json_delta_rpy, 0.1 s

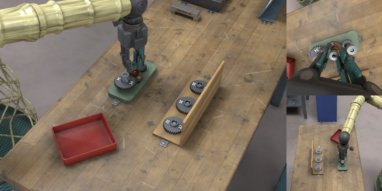R 736 134 86, 1 0 -100, 56 83 0, 26. Base. Camera 1271 -795 1042, -33 61 -72, 87 49 2

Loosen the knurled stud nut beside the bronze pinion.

{"arm": {"position": {"x": -0.4, "y": -0.4, "z": 0.1}, "rotation": {"roll": 0.0, "pitch": 0.1, "yaw": 11.5}, "grip": 0.15}}
